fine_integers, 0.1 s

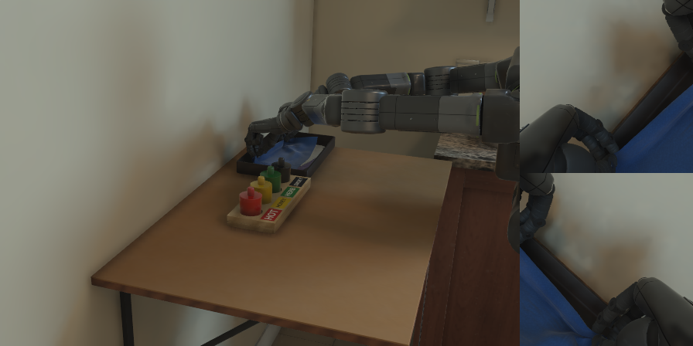R 690 -223 937, 30 2 -95, 94 19 30, 0, tips 17 38 123, 24 51 125, 3 44 123, -10 43 56, -22 42 51. L 697 -43 938, 30 2 -95, -93 21 -29, 0, tips 18 -47 121, 24 -59 125, 5 -54 124, -10 -43 56, -22 -42 51. Base. Camera 35 1496 1531, 36 -86 -36, -92 -40 1
68977,-22257,93734,18441,22434,3085,0,1749,3758,12294,2356,5074,12485,313,4440,12302,-982,4299,5606,-2170,4164,5104,69666,-4262,93834,-18123,22393,-2631,0,1752,-4745,12098,2443,-5854,12516,526,-5418,12382,-1007,-4299,5584,-2198,-4212,5086,0,0,0

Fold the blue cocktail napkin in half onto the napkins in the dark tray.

69145,-22201,93640,18381,22390,3069,0,1721,5361,11619,2099,4199,12130,475,3964,12005,-1013,4284,5653,-2126,4149,5136,69835,-4168,93709,-18095,22334,-2688,0,1754,-5824,11580,2185,-4816,12085,522,-4761,12053,-1001,-4260,5590,-2162,-4211,5078,2,1,-1
